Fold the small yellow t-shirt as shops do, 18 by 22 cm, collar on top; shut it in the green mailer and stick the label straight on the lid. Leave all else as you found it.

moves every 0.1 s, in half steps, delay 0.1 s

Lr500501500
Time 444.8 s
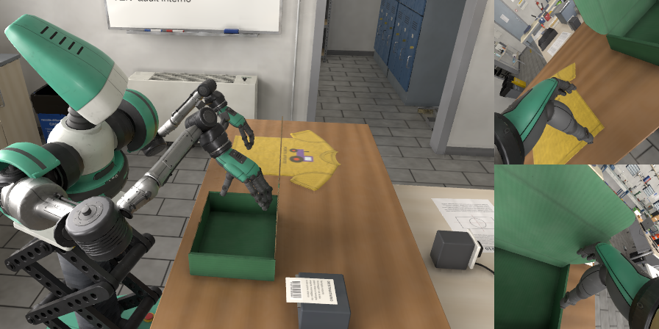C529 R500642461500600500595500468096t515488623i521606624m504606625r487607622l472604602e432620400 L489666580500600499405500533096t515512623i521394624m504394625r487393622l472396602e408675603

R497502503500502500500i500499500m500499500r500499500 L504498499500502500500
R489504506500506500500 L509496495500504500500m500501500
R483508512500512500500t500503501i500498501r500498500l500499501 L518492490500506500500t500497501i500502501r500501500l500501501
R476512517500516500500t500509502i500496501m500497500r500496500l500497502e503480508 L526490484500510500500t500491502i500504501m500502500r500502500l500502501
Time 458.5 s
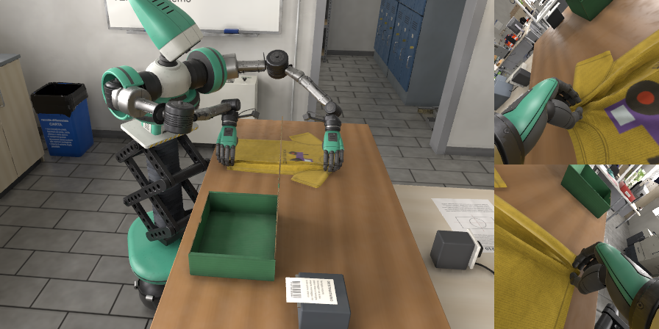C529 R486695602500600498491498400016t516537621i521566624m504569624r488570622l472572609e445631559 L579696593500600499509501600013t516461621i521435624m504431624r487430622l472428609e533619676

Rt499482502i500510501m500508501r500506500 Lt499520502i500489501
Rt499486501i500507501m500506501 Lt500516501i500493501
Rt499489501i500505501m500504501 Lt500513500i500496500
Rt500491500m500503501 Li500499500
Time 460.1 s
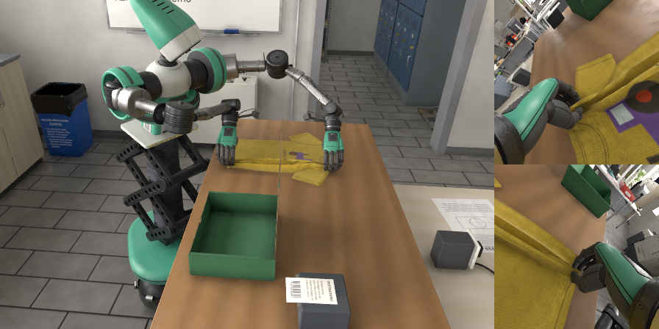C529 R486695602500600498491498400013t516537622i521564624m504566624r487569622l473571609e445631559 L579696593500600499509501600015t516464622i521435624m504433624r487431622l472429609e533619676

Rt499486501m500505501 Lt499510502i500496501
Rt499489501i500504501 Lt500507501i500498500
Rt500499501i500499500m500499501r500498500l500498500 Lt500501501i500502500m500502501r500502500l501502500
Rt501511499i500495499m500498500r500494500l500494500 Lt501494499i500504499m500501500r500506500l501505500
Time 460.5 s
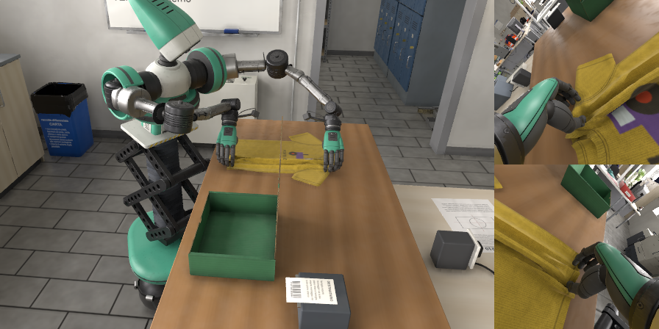C529 R486694602500600498491498400037t515519624i521572626m504572625r487571622l473573609e445631558 L579696593500600499509501600034t514478624i521429626m504429625r487429622l472427609e533619676

Rt502524495i499488497m500494498 Lt502485497i500508498m500503499
Rt503534489i499484495m500492497 Lt502477494i500512497m500505498l500504500
Rt502524492i499488497m500493498r500497500l500497500 Li500509498m500504499r500502500
Rt500507498i500496499m500497500r500497500l500497500 Lt501492498r500502500l500503500
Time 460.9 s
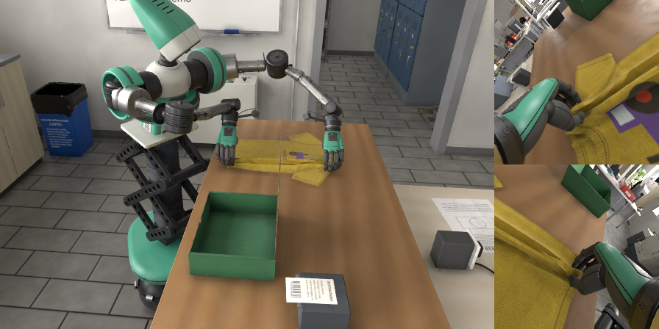C529 R486695602500600498491498400009t516539621i521561623m504566624r487565622l472568609e445631558 L579696593500600499509501600016t516465622i521437624m504433624r487435622l473432609e533619676

Rt500496502i500499500r500497500l500496500 Lt500502501i500500501r500503500l500503500
Rt499494503i500500501m500500501r500497500l500496500 Lt499506503m500500501r500503500l500504500
Rt499493503i500501501m500500501r500497500 Lt499507503i500499501r500503500
Rt499493503 Lt499506502l500502500
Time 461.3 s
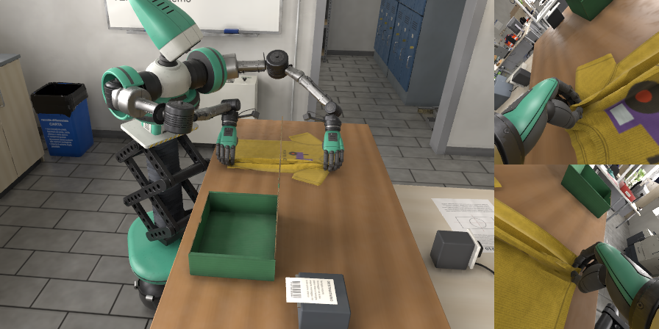C529 R486695602500600498491498400005t516542620i520560623m504563623r487562622l472564609e445631559 L579696593500600499509501600008t516460621i521440624m504435624r487438622l472436609e533619676

Rt500494502m500500501r500498500l500498500 Lr500503500l500502500
Ri500502501 Lt500504501i500499501m500501500
Rt500496501r500499500
Rt500496501 Lt500503501
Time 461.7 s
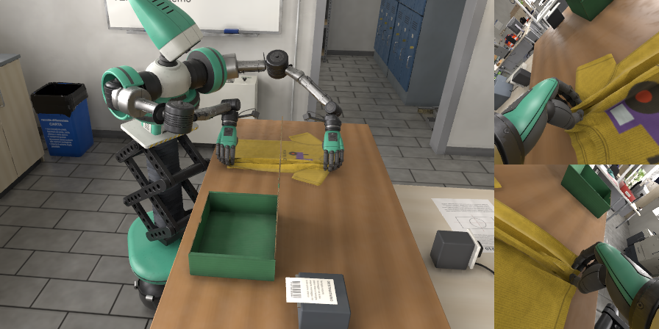C529 R486695602500600498491498400011t516536623i520561624m504563624r487559622l472561609e445631559 L579696593500600499509501600013t515465623i521439625m504435625r487441622l472439609e533619676

Rm500501501 Lt500503501i500499500
Ll500501500
Rt500497501
Rt499496501i501502501r500502500l500502500 Lt500503501i500498501r500498500l500498500
Rt499500502i501498501m500496501r500501500l500501500 Lt500499501i500502500m500504500r500499500l500499500
R500504500
Rt500503500i500498500m500499500r500497500l500498500 Li500503500
Rt502520492i499489496m500494497r500494500l500495500 Lt500496499i500502500m500501500r500503500l500503500
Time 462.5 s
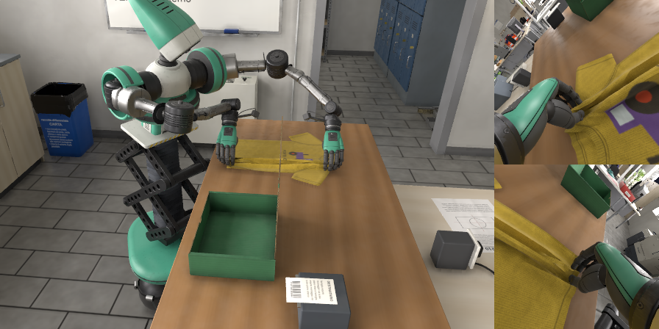C529 R486694602500600498491498400011t515534624i521560626m504561625r487560622l472562609e445631559 L579696593500600499509501600012t515466624i521440625m504438625r487440622l472438609e533619676

Rt503527488i499485494m500492497r500494500l500494500 Lt502481493i499510497m500504498r500504500l500504500
Rt502518493i499489496m500494498 Lt503472487i499515494m500507497
Rt502516494 Lt503475488i499514494
Rt504527486i499483493m500493497 Lt505468481i499519491m500509496r500501500
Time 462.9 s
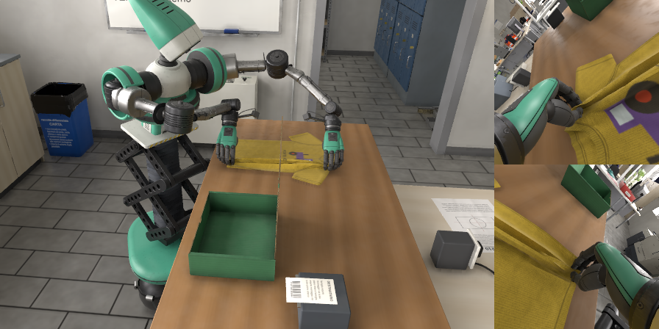C529 R486695602500600498491498400000t516542622i521557624m504557624r487554622l472556609e445631559 L579696593500600499509501600002t515459622i520443625m504441624r487444622l472442609e533619676

Rt505533480i499479491m501491496 Lt505466480i499521490r500501500l500501500
Rt505534479i499478490m501490496r500499500 Lm501509496
Ri498477490l501499500 L502502499i502522490r500501500l500501500
Rm500491496 Lt504466479i497522490m501510496r500502500l500502500
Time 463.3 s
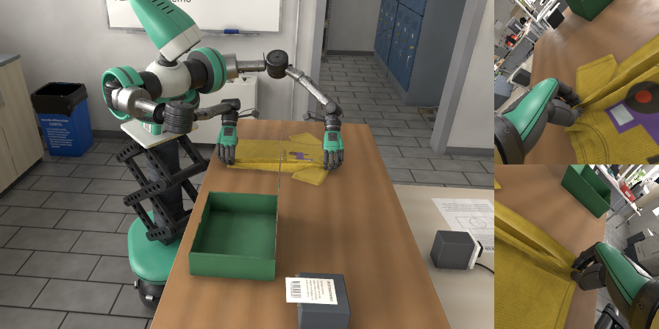C529 R486695602500600498491498400000t515544622i520557625m504556624r487553622l472555609e445631559 L579696593500600499509501600000t517458622i523442625m504442624r487445622l472443609e533619676

Rt506534479i500476489m500490496r500499500l500498500 Li495522490
Rr500498500
Rt505534479 Lt506466479i500524489m500510496
Ri499475488m501490495l500499500 Lt505465479
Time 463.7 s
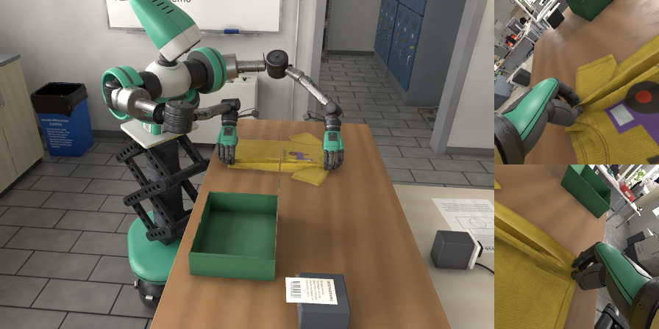C529 R486694602500600498491498400000t515545622i521557625m504555624r487552622l472554609e445631559 L579696593500600499509501600000t516457622i520442625m505443624r487447622l472445609e533619676

R497500499 L500496500t505465479
R498492501 L500490500r500501500
R498482501 L501478502m500511495l501501500
R501472502r500499500e499474498 L499468503i498525489
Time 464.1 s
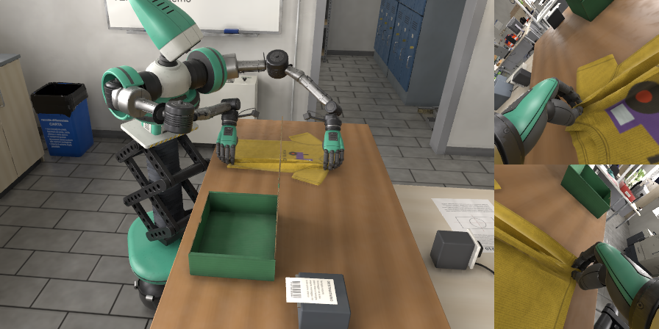C529 R486694602500600498491498400000t515545622i520557625m504555624r487551622l472553609e445630558 L579696593500600499509501600000t517457622i522442625m504442624r487447622l472445609e533619677

R499462503502500499500e500462500 L499460503t505465478
R499456503e497458499 L501454502r500501500
R499454503e498460501 L501452502t505465478m501509496l500501500
R501452502e499458503 L501450502i500526488
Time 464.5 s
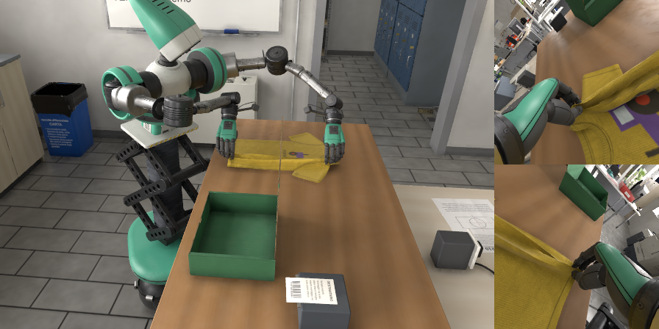C529 R486687602500600499491499400000t514545621i520557625m504555624r487550622l472553609e445624558 L579688594500600499509501600000t516456622i520441626m503445623r487448622l473446609e533615678

R499454503e496458501 L499454504i500527488
R501454502e494458502 L499454504
R501458502e494464502 L501456502502500499500
R499464503e496462506 L501464502m501510496r500501500
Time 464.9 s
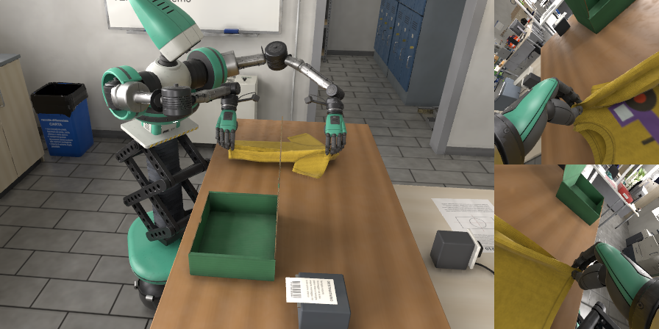C529 R486677603500600499491499400000t514545621i520557625m504555624r488550622l472553609e444615559 L579678594500600499509501600000t516456622i521441626m503445624r487448622l473447609e532610680

R498472501e496466506 L501472502
R500480500e496470508 L501478502l500501500
R501490502e497482503 Lt505464478
hold
